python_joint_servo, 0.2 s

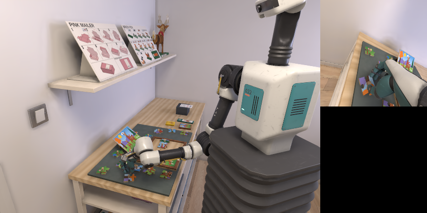R joints 7 4 85 -29 -73 64, 449 -345 56, 0 0 -100, 50 -86 0, 21, tips 15 29 124, 24 65 125, 7 65 125, -10 40 66, -22 39 59. Torso joints 431. Base. Camera 573 501 742, -30 -88 -36, -95 32 1
arm.servo_j([0.123, 0.068, 1.480, -0.506, -1.282, 1.113])
arm.gripper.move(0.021)
arm.move_thumb(0.015, 0.029, 0.124)
arm.move_index(0.024, 0.065, 0.125)
arm.move_middle(0.007, 0.065, 0.125)
arm.move_ring(-0.010, 0.040, 0.066)
arm.move_little(-0.022, 0.039, 0.059)
torso.move(0.431)
base.move(0.000, 0.000, 0.000)

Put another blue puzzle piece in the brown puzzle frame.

arm.servo_j([0.118, 0.069, 1.487, -0.505, -1.285, 1.112])
arm.move_ring(-0.010, 0.041, 0.065)
arm.move_little(-0.021, 0.039, 0.059)
